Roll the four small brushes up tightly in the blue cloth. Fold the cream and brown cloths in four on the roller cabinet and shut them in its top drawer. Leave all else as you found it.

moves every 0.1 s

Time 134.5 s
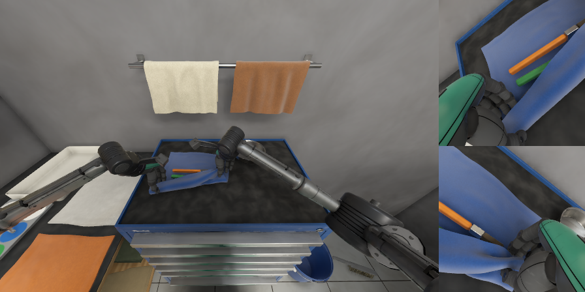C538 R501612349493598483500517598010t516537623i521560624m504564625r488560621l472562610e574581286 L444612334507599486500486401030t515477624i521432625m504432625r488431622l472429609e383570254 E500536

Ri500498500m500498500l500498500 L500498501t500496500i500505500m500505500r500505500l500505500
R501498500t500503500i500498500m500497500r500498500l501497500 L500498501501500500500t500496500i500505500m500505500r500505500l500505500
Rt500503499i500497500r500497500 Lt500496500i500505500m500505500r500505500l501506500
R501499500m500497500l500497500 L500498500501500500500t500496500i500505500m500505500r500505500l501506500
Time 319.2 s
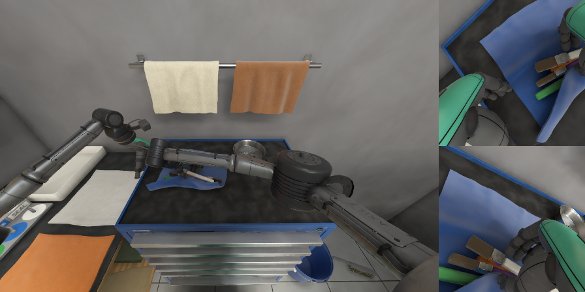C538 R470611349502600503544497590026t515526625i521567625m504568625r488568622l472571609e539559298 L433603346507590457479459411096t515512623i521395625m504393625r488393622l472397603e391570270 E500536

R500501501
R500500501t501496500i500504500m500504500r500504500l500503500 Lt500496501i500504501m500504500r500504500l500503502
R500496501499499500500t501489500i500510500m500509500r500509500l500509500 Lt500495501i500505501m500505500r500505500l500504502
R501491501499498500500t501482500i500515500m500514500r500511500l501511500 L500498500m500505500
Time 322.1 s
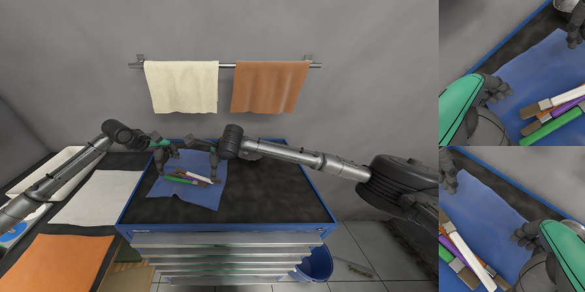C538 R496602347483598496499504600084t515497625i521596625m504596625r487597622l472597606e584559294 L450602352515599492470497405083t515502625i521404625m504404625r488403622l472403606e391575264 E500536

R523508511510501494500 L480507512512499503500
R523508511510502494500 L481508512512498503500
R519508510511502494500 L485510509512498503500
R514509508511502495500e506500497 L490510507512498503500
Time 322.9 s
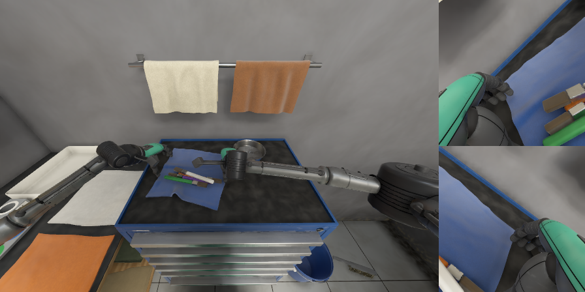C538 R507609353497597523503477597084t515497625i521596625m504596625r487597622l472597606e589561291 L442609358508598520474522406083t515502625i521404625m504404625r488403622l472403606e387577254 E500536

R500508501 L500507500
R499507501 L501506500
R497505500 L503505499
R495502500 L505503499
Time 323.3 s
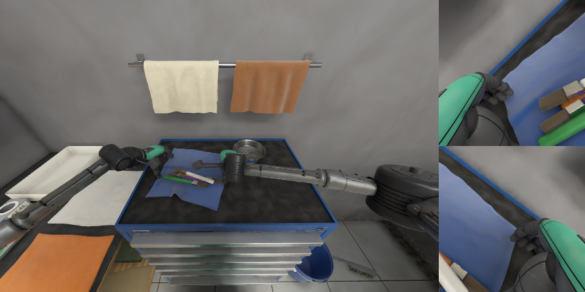C538 R506611353497597523503477597084t515497625i521596625m504596625r487597622l472597606e588562291 L442612358508598520474522406083t515502625i521404625m504404625r488403622l472403606e387578254 E500536

R493501501 L506501498
R491500501 L507500498
R491500501t501501500 L507500498
R491500502 L507500499
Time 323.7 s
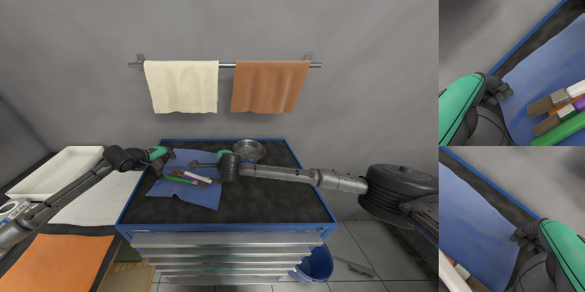C538 R503612354497597523503478597084t514497625i521596625m504596625r487597622l472597606e585563292 L445612357508598520474521406083t515502625i521404625m504404625r488403622l472403606e388579254 E500536

R491500502 L507499499
R491500501 L507499499
R491499501t501500499 L507500498t501501500
R492499502 L507500498
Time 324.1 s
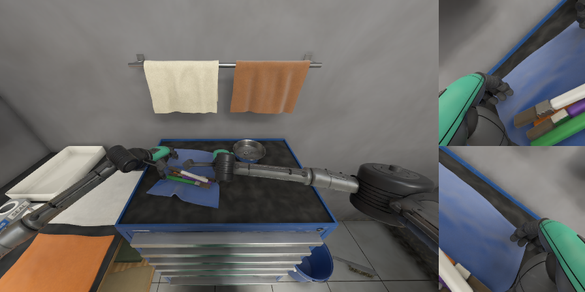C538 R499612355497597522503478597083t515498624i521596625m504596625r487597622l472597606e582564293 L448612357508598520474522406084t515503625i521404625m504404625r488403622l472403606e389580255 E500536

R494499501
L502500500
R500500500
Rt500500501
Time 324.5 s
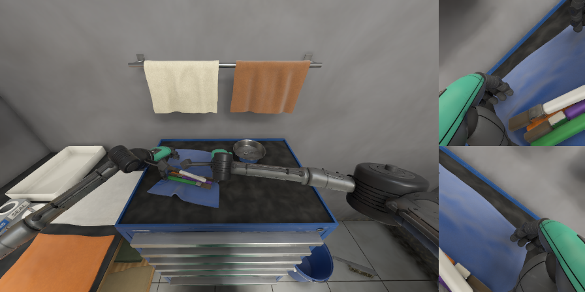C538 R498612355497597523503478597083t515498624i521596625m504596625r487597622l472597606e580564294 L449612357508598520474521406085t515504624i521404625m504404625r488403622l472403606e390580255 E500536

Lt501499499
R500501500
R501502500 L499501500
R502503500 L497502500t501500500
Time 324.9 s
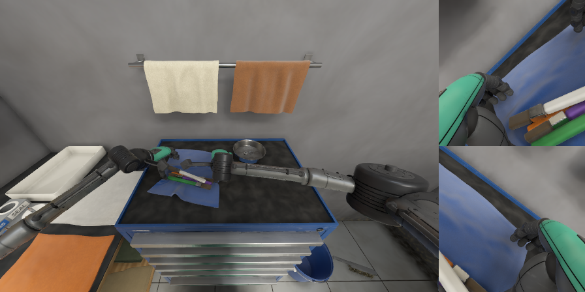C538 R498612355497597523503478597083t515498625i521596625m504596625r487597622l472597606e580564293 L449612357508598520474521406084t515503624i521404625m504404625r488403622l472403606e390580255 E500536

R505503499 L495501501
R507503499t500499500e505497499 L493500501t500500501
R508502499 L493500502
R509502499t498499500 L493501502
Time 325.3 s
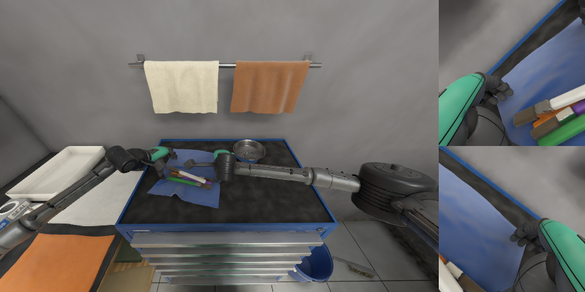C538 R500612355497597522503478597084t517497625i521596625m504596625r487597622l472597606e582563293 L446612357508598520474521406084t516503624i521404625m504404625r488403622l472403606e389580255 E500536

R509503498 L493500502
R509503498t497499499 L492500501t499500500
R509503498500500499500 L492500502
R508502498 L493500502t498500500
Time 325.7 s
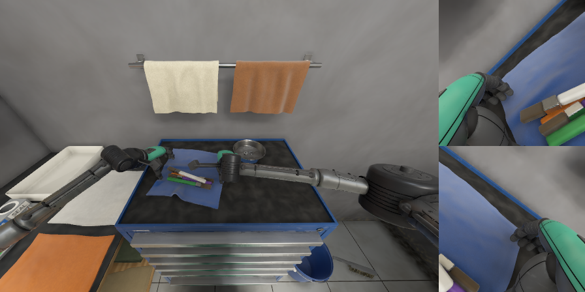C538 R504612354497597522503478597083t516497624i521596625m504596625r487597622l472597606e585563292 L443612358508598520474521406084t516502625i521404625m504404625r488403622l472403606e388578254 E500536

R507500499t497499500 L496497501
R505497499t497499500 L498495500
R503494500 L499493500
R501491500 L500491500
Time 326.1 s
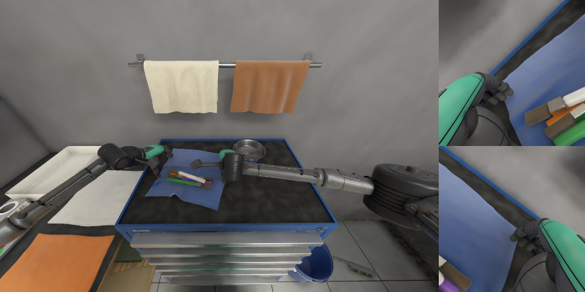C538 R505611354498597522503478597084t513497624i521596625m504596625r487597622l472597606e587562291 L442610358508598520474521406084t514503625i521404625m504404625r488403622l472403606e387577254 E500536

R500489499t501500500 L500491500t501500500
R500490499t502501500 L500493500
L500496500
hold
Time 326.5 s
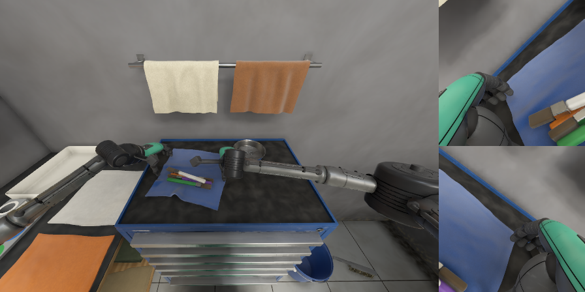C538 R505608353498597522503478597083t515498624i521596625m504596625r487597622l472597606e587561291 L442608358508598520474521406084t515502625i521404625m504404625r488403622l472403606e387577254 E500536

hold
hold
R502497496497498502500 L509495496499502501500t500495500i500506500m500506500r500505500l500502501
R504495493495495504500 L518491493497503502500t500490500i500511500m500511500r500511500l500507503
R506493491494494504500 L524488491496504503500t500489500i500512500m500512500r500511500l500508503
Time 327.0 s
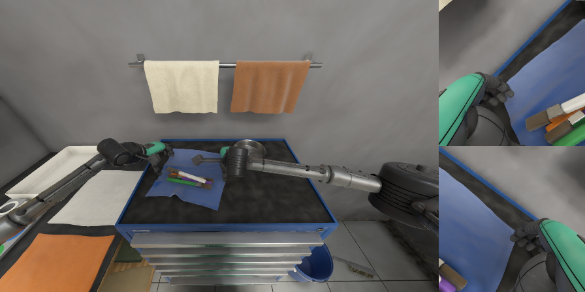C538 R506607352495598519501481598083t515498624i521596625m504596625r487597622l472597606e590560290 L445606357507598518471520406073t515498625i521410625m504409625r488408622l472405607e388577256 E500536

R507493490493494504500 L524490491496505503500t500490500i500512500m500512500r500512500l500510502
R506493490493494504500 L522492492496504503500t500490500i500512500m500512500r500512500l500511501
R505493490493494505500 L519496492497504502500t500490500i500512500m500512500r500512500l500512500
R505493490493494505500 L517498493497503501500t500491500i500511500m500511500r500512500l500511500
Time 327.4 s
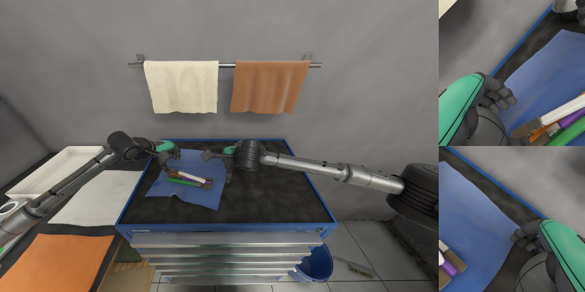C538 R508604348487599509493490599083t515498624i521596625m504596625r487597622l472597606e595558287 L454603353504599513466514407045t515485625i521425625m504425625r488424622l472419609e391578261 E500536

R506493490493494504500e514491492 L515501494497503501500t500491500i500505500m500505500r500505500l500510500
R505493490493494504500 L515502495497502501500t500501500i500501500m499500500r500504500l500505500
R505493490494494504500 L515502495498502501500t500496499i500504500m500502500l500503500
R504495490495496503500 L515503494497502501500t500498500i500502500m500502500
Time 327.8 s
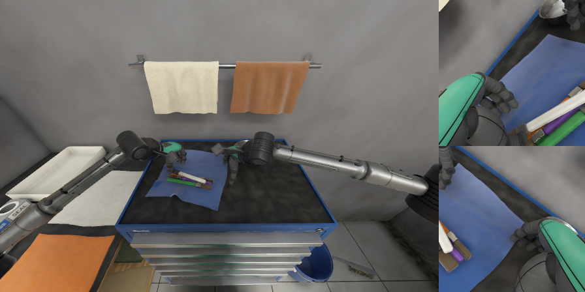C538 R510602343481598499485498599083t515498624i521596625m504596625r487597622l472597606e601556284 L460604351504600509462510408035t515480625i521431625m504429625r488430622l472428609e394579263 E500536

R503495489496498502500 L514502494497502501500t500497500m500501500
R500495488497499501500 L514502495497503501500t500492499i500503499m500502500
R500495488498500500500 L514503495498503501500t500499500i500499500m500501500
R500495488498500500500 L512503496498502501500t500499500
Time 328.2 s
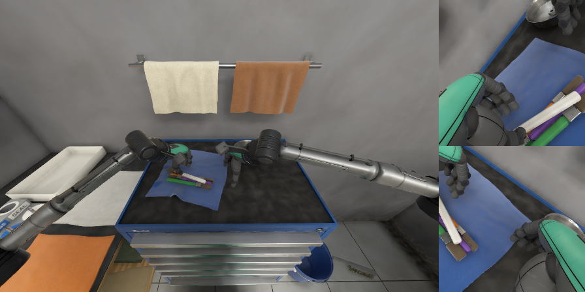C538 R510600339480598495483502599083t515498624i521596625m504596625r487597622l472597606e603555282 L466605349502600505459505409026t515474624i521434625m504432625r488431622l472429609e397581266 E500536

R500495487498500500500 L509504497m500499500
R500496487497500500500 L505504498
R500496487 L503505499500501500500
R500495488498500500500 L501505499
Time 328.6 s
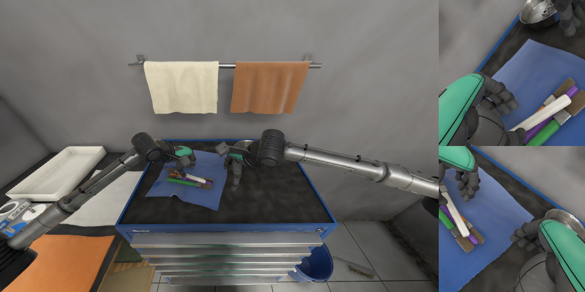C538 R510598333479597492483505598083t515498624i521596625m504596625r487597622l472597606e604555281 L468607348502600504458504409029t515475624i521432625m504431625r488431622l472429609e398582267 E500536

R500495488498500500500 L500506500
R500496488497500500500 L499505500
R500496488 L500505500
R500497492498500500500 L500503499
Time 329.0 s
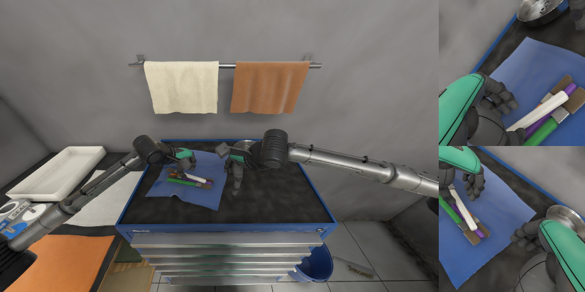C538 R510596328479597489483508598083t515498624i521596625m504596625r487597622l472597606e605554281 L468610348502600504457504410029t515475624i521432625m504431625r488431622l472429609e398582266 E500536

hold
hold
hold
hold
L500500500
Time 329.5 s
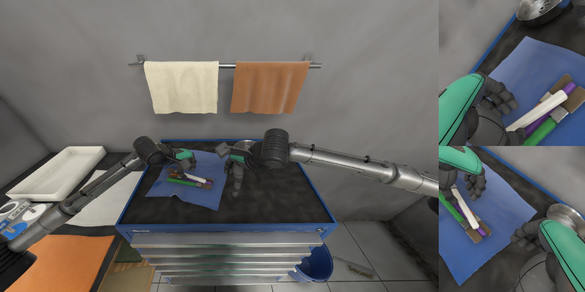C538 R510596327479597488483509598083t515498624i521596625m504596625r487597622l472597606e605554281 L468610348502600504457504410029t515475624i521432625m504431625r488431622l472429609e398582266 E500536

L500501500
L500502500500499500500
L500502499
L500502499
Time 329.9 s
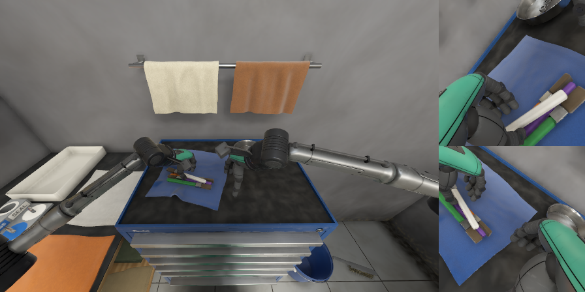C538 R510596327479597488483509598083t515498624i521596625m504596625r487597622l472597606e605554281 L468611347502600504458504409029t515475624i521432625m504431625r488431622l472429609e398583266 E500536

L500502499
L500503499499499500500
L500499500500500500500
hold
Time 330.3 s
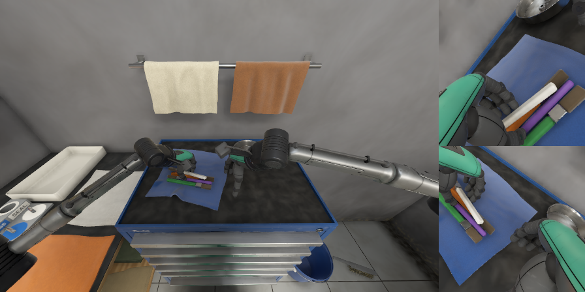C538 R510596327479597488483509598083t515498624i521596625m504596625r487597622l472597606e605554281 L468611347502600504458504409029t515475624i521432625m504431625r488431622l472429609e398583266 E500536

L500498501t500499500
hold
hold
hold
R498501501501500500500t500502500i500498500m500498500r500498500l500498501 L500496500500499500500t500503500i500497500m500498500r500497500l500497500
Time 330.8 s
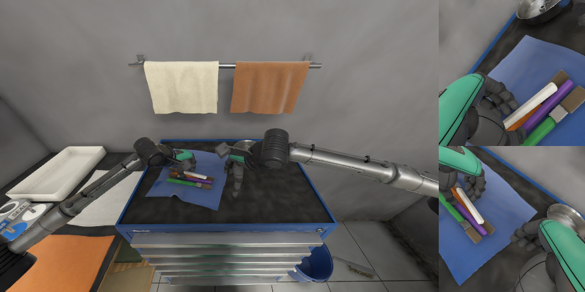C538 R510596327479597488483509598083t515498624i521596625m504596625r487597622l472597606e605554281 L468611347502600504458504409028t515474624i521432625m504431625r488431622l472429609e398583266 E500536

R497503503502500500500t500505501m500499500 L499492500t500509500i500492500m500492500r500492500l500492500
R496504504503500500500t500502500m500498500r500499500 L499489501t500514500i500487500m500487500r500489500l501488500
R495504504503500500500r500499500 L498490501500499500500t500517500i500484500m500485500r500487500l500484499
R494504504503500500500 L496491501501499498500t500518500i500483500m500483500r500485500l501486498
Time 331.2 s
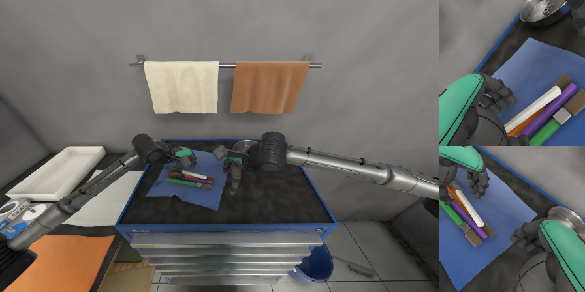C538 R509597329479597491483505598079t515501624i521594625m504594625r487595622l472595607e604555281 L468607348502600504459504409053t515487625i521419626m504419625r488420622l473416609e398582267 E500536

R492505505503501500500 L493494501501499497500t500514500i500487500m500487500r500485500l500490498
R488505508504503500500 L489497501500498495500t500508500
R484506510505505499500 L486499502500498494500
R482507512505507499500 L485500503500498493500l500498499
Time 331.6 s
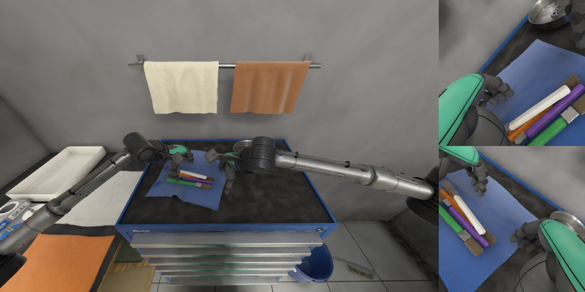C538 R504600332480598497487501599079t515500624i521594625m504594625r487595622l472595607e599557285 L464606348508600505462507408080t515501625i521406626m504406625r488405622l472406607e395581264 E500536

R481507513505507500500 L485501502500498493500
R481506513505507500500 L485501502500497493500
R481506512506507499500 L486500502501497493500
R481507512506507499500 L487501502501498494500l500501501
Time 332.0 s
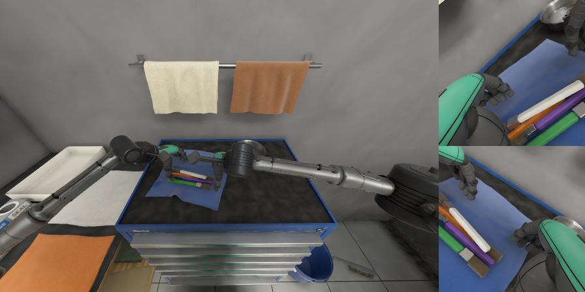C538 R497603338481598505497494600079t515500624i521594625m504594625r488595622l472595607e590561290 L459606349517598506466511407080t515501625i521406626m504406625r488405622l472405607e391580259 E500536

R481507512505507500500e476505511 L489502501500498495500
R483507511505507500500e477502510 L493504500l500500501
R485507510505506500500e480504507 L498505500l500499500
R490508506 L500506500
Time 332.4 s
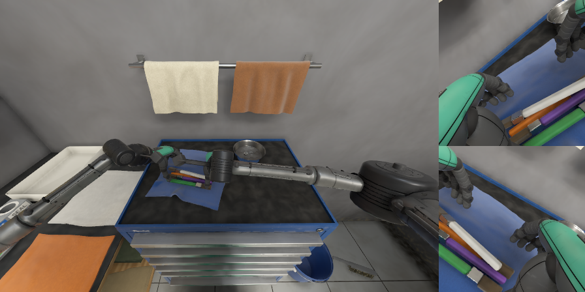C538 R490606343482597514506487599079t515500624i521594625m504594625r488595622l472595607e581563294 L456607350522597506468513406080t515501625i521406626m504406625r488405622l472405607e390580256 E500536

R496509503 L501507500
R500509501 L500507500
R500509500 L500506500
R500509499 L500506500
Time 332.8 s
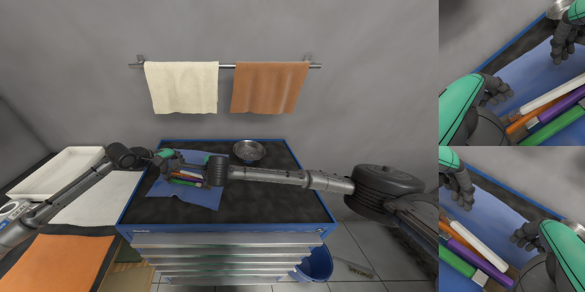C538 R489610344482597515507486599079t515500624i521594625m504594625r488595622l472595607e579565293 L456610350522597506468513406080t515501625i521406626m504406625r488405622l472404607e390580255 E500536

R500509499 L500506499
R500506500 L500505499
hold
hold
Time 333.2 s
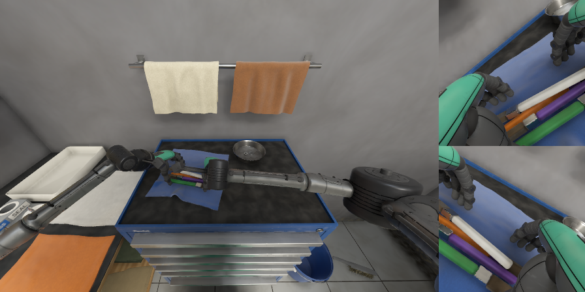C538 R489612344482597515507486599079t515500624i521594625m504594625r488595622l472595607e579566293 L456612350521597506468513406080t515501625i521406626m504406625r488405622l472404607e390581255 E500536

hold
R500502500498501500500 L501502501498500500500
R501505500496502501500 L501504502497500500500
R501507501495503501500 L500506502495500501500
R501506501495503501500 L500506502495499501500
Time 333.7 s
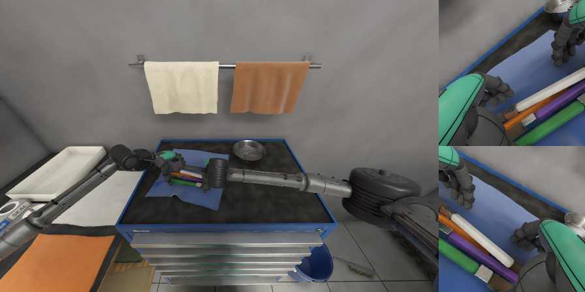C538 R489614344482598511509491599079t515500624i521594625m504594625r488595622l472595607e579567293 L456614350521598502468509406080t515501625i521406626m504406625r488405622l472404607e391581257 E500536

R500504500 L500503501
R500502500498501500500
hold
R500501500500500500500
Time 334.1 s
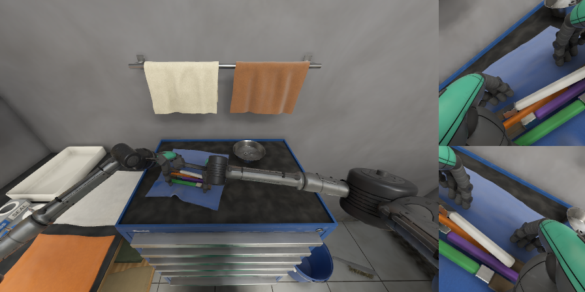C538 R489615344481598508511494599079t515500624i521594625m504594625r488595622l472595607e578567293 L456614350521598500469506405080t515501625i521406626m504406625r488405622l472404607e392581258 E500536

hold
Rt500507500i500495500m500494500r500495500l500495502 Lt500496500i500504500m500505500r500505500l500503501
R500501498t500512500i500489500m500489500r500490500l500490502 L500500499t500490500i500510500m500511500r500510500l500508503
Rt500513500i500488500m500488500r500489500l500489502 L499501498t500489500i500511500m500512500r500511500l500508502
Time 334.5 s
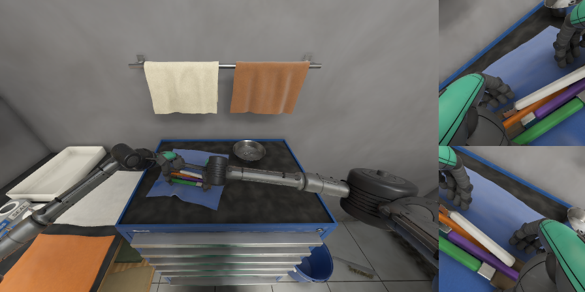C538 R489615343481598508511494599065t515507624i521586626m504587625r488588622l472587609e578567293 L456614350521598500469506405067t515495625i521413626m504413625r488412622l472409609e392581257 E500536

R500501498501501500500t500503500i500499500m500499500r500494500l500496500 L499501497t500490500i500511500m500512500r500511500l500509501
R500501498t500507500i500498500m500499500r500494500l500497500 L499501497501500500500t500490500i500504500m500505500r500505500
R500501497t500507500i500498500m500499500r500495500l500497500 L499500498t500497500i500504500m500504500r500505500l500504500
R500501497501500499500 L499500498t500497500i500503500l500504500
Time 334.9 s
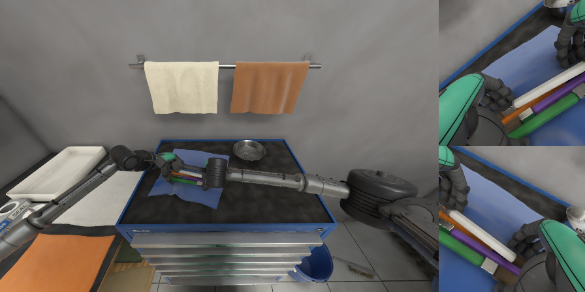C538 R489615343481598508512494599054t516514624i521583626m504584625r488580622l472582609e578567293 L455615349521598501469507405051t516487625i521420626m504422626r488420622l472417609e391581256 E500536

Rt500505500i500497500m500497500r500497500l500497500 L499501498t500497500
R500501499502501500500t500505500i500497500m500497500r500497500l500497500 L499501498501500500500t499500500i500501500r500502500l500503500
R500501498m500497500r500497500l500497500 L499501498t500496499i500503499m500503499r500507500l500507500
Ri500498500m500497500r500497500l500497500 L499501497t500495499i500504499
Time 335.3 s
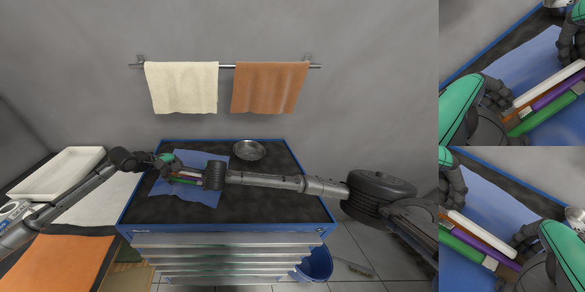C538 R489615342481598510512492599047t516518624i521579626m504581626r488577622l472579609e578568293 L455615348521598501469508405045t516484624i521424625m504424625r488425622l472424609e390581255 E500536

R500502498i500498500m500497500r500497500l500497500 L499501497t499499500i501500500m500499500r500499500l500498500
R500502498501501499500t499501500r500497500 L499500498501500499500i500498500l500495500
R500502497m500498500l500498500 L499500498
R500501497m500498500r500498500l500498500 L498501497
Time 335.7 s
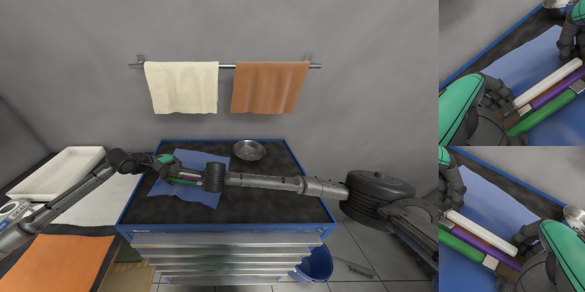C538 R489615341482598511513491599044t516520624i521578626m504579626r488575622l472576609e578568293 L455615347521598502469509405045t515483624i521422625m504422625r488423622l472420609e389581254 E500536

R500502497i500499500r500498500
L499501498t499502500
Rm500498500r500497499l500499500
Li500501500
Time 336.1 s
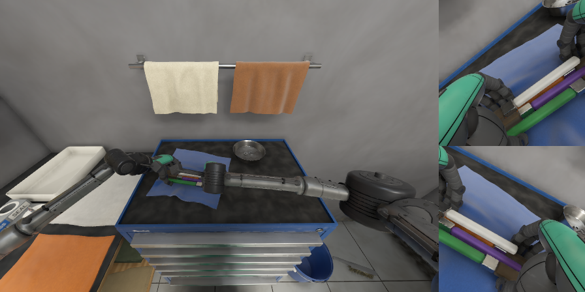C538 R489615340482598511513491599043t516520624i521577626m504578626r488574622l472574609e578568293 L454615346521598502469509405046t515483624i521422625m504422625r488423622l472420609e388580253 E500536

Lt499503500
Ri500499500r500498500 Li500502501
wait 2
Rl500499500 Li501501500
Lt499502501
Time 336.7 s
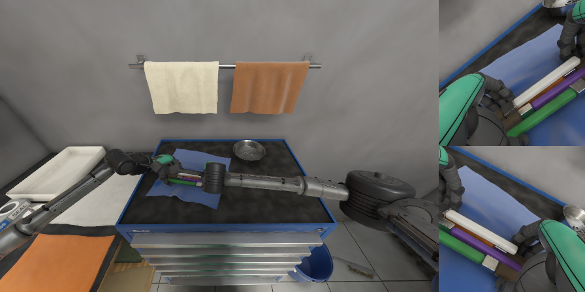C538 R489615340482598511513491599043t516519624i521577626m504577626r488573622l472574609e578568293 L454615346521598502469509405046t515484624i521423626m504422625r488423622l472420609e388580253 E500536

hold
hold
Li500501499
hold
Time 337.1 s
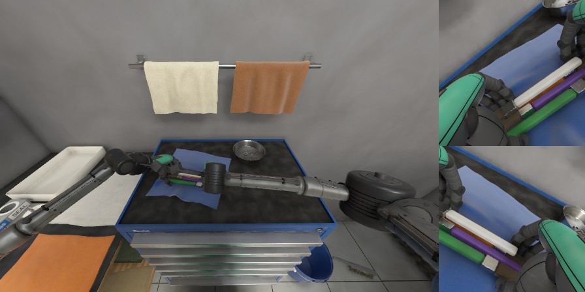C538 R489615340482598511513491599043t516519624i521577626m504577626r488573622l472573609e578568293 L454615346521598502469509405046t515483625i522423625m504422625r488423622l472420609e388580253 E500536

Lt498503500i499500499
hold
hold
hold
hold
